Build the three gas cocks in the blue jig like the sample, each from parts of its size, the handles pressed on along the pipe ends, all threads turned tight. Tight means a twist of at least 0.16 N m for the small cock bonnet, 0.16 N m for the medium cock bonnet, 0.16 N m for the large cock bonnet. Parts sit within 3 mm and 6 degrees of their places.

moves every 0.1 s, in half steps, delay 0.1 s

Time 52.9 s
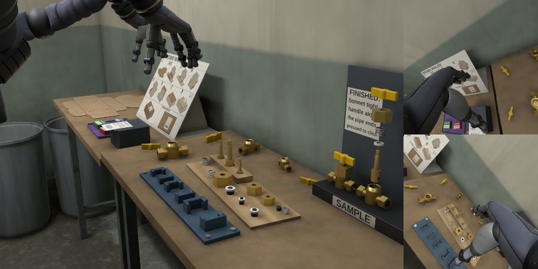C518 R481537492500600500568500574096t515488623i521606624m504606625r487607622l472604602e430484401 L460543582500600500433500426096t515512623i521394624m504394625r487393622l472396602e374517600

hold
B503500506
B512500520
R500500504 L500502504 B522501539
R505502512 B530501553
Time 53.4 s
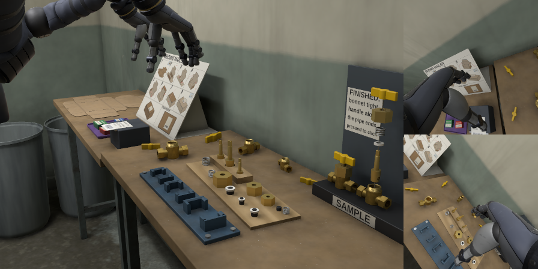C518 R482537495500600501566499575096t515488623i521606624m504606625r487607622l472604602e434484405 L459542585500600500434500425096t515512623i521394624m504394625r487393622l472396602e373517602

L503506516 B534502558
R500500508 B533502555
B526501545
B516501527
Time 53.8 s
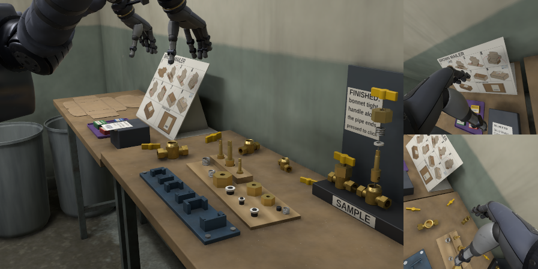C518 R489537535500600500551501586096t515488623i521606624m504606625r487607622l472604602e456484432 L450543620500600499449499414096t515512623i521394624m504394625r487393622l472396602e362517616

B506500511
R497498486 L499496488
hold
hold
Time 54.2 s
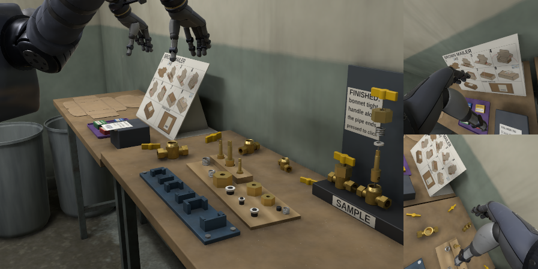C518 R489537541500600500548500588096t515488623i521606624m504606625r487607622l472604602e461484441 L447543624500600500452500412096t515512623i521394624m504394625r487393622l472396602e359517620

L500502504
hold
hold
hold
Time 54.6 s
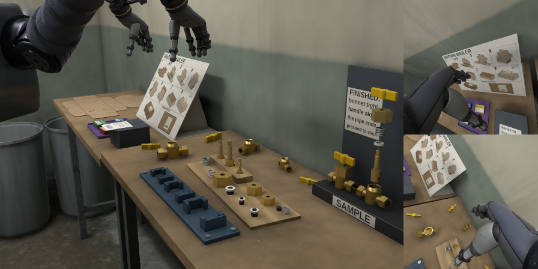C518 R489537541500600500548500588096t515488623i521606624m504606625r487607622l472604602e461484440 L447543624500600500452500412096t515512623i521394624m504394625r487393622l472396602e359517620

L500498498
hold
R500498502
R500490500e500490500 L500492500e500492500
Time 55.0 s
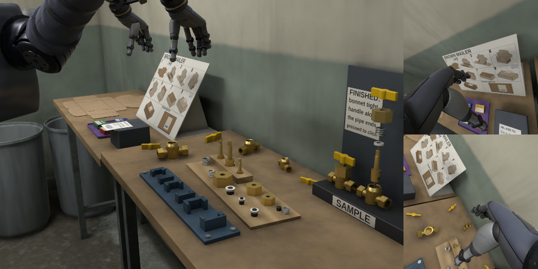C518 R489537540500600500548500588096t515488623i521606624m504606625r487607622l472604602e461484440 L447543623500600500452500412096t515512623i521394624m504394625r487393622l472396602e359517620

R498478500e500478500 L500478500e500478500
R498466498e500466500 L498464498e500466500
R498454498e500460500 L498454498e500456500
R500444500e500456500 L498446500e502450498
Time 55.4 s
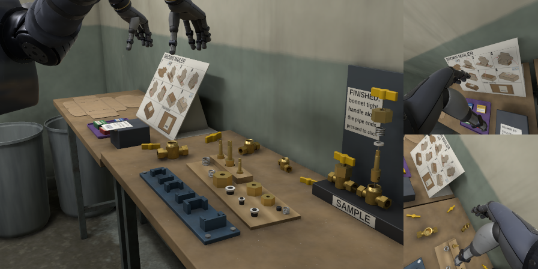C518 R489531540500600500548500588096t515488623i521606624m504606625r487607622l472604602e461479440 L447537623500600500452500412096t515512623i521394624m504394625r487393622l472396602e359513620

R500450502e500456500 L500450502e500454500
R500456500e500456500 L500456500e500456500
R500460500e500456500 L500460500e500458500
R500456500e500456500 L500456500e500458500
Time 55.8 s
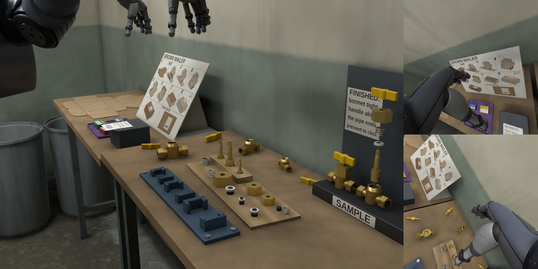C518 R489520540500600500548500588096t515488623i521606624m504606625r487607622l472604602e461470440 L447526623500600500452500412096t515512623i521394624m504394625r487393622l472396602e359502619

R498458500e500456500 L498458500e500458500
R498458500e500456500 L498458500e500458500
R500456500e500456500 L500458500e500456500
R500454500e500458500 L500456500e500456500
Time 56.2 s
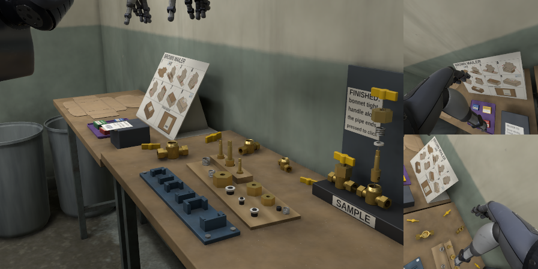C518 R489511540500600500548500588096t515488623i521606624m504606625r487607622l472604602e461460440 L447516623500600500452500412096t515512623i521394624m504394625r487393622l472396602e359493619

R500458500e500458500 L500458500e500458500
R500466500e500458500 L500464500e498462500
R500478500e500466500 L500478500e498472502
hold
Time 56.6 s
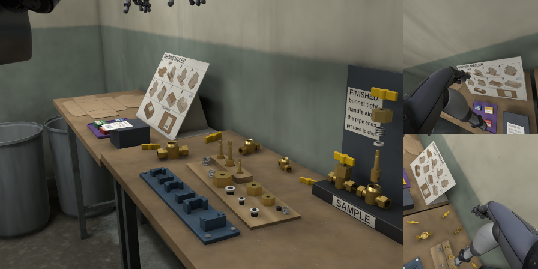C518 R489502540500600500548500588096t515488623i521606624m504606625r487607622l472604602e461451440 L447508623500600500452500412096t515512623i521394624m504394625r487393622l472396602e359484619

hold
L500498500
hold
hold
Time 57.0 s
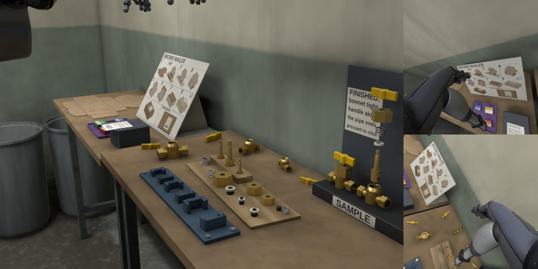C518 R489502540500600500548500588096t515488623i521606624m504606625r487607622l472604602e461449440 L447508623500600500452500412096t515512623i521394624m504394625r487393622l472396602e359482620

hold
R498502502
R501506510498496498500
R503512520496494496500e531512516
R506518528496492496500e543522524
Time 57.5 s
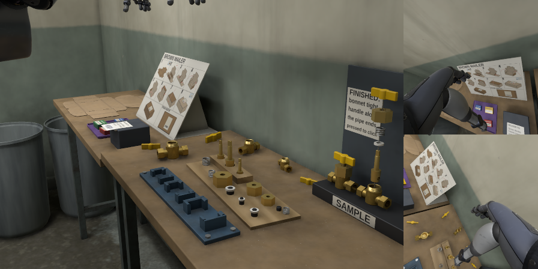C518 R489503541500600500548500588096t515488623i521606624m504606625r487607622l472604602e462449441 L447508623500600500452500412096t515512623i521394624m504394625r487393622l472396602e359482620

R508526536496490496500e552528529
R510532539496488496500e558538539
R513536545496490494500e564552540
R515540547500492494500e562566541
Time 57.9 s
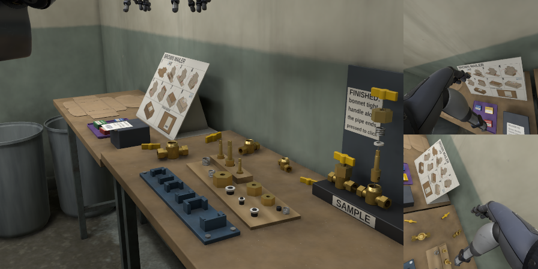C518 R490508548504600496540502592096t515488623i521606624m504606625r487607622l472604602e473455448 L447508623500600500452500412096t515512623i521394624m504394625r487393622l472396602e359482620

R517544549e560580543
R521548545504500498500e552590537
R526552537506506498500e542604532
R534556528508512500500e529610522
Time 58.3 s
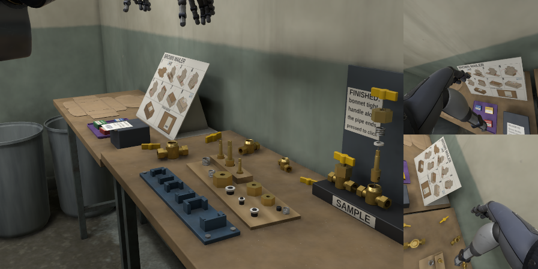C518 R494518559506600497537501593096t515488623i521606624m504606625r487607622l472604602e486472457 L447508623500600500452500412096t515512623i521394624m504394625r487393622l472396602e359482620

R539560516508518502500e513614517
R542564502508526504500e501610510
R545568485506530504500e488604501
R546568471502532504500e477598491
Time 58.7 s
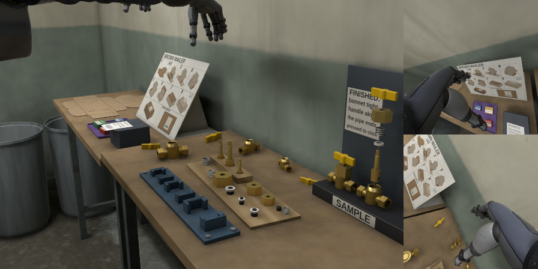C518 R501529563505600501547497588096t515488623i521606624m504606625r487607622l472604602e489496461 L447508623500600500452500412096t515512623i521394624m504394625r487393622l472396602e359482620

R544566460500532504500e469590486
R539560454500532504500e467574484
R531556452498530502500e467558482
R524546455496524502500e471544486
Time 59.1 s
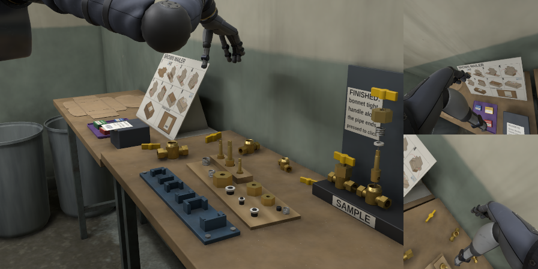C518 R513546555501600502569498572096t515488623i521606624m504606625r487607622l472604602e483516458 L447508623500600500452500412096t515512623i521394624m504394625r487393622l472396602e359482620

R516532465496518502500e477530489
R511520477498512500500
R503510490
R500502498
